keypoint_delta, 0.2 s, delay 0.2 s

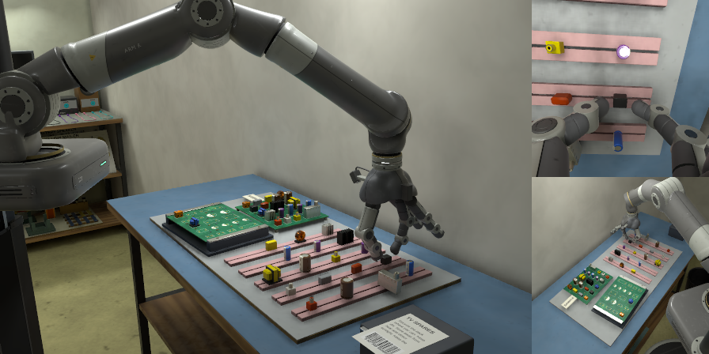R 238 448 1039, 2 100 1, 86 -2 51, 28, tips 0 -26 176, 30 125 157, 0 25 178, -30 123 158. Base. Camera 1301, -1 27 96, 100 3 0

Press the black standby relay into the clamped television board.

R500511499497500498505500502t500500500i500500500m500500500r500502499 B500500500
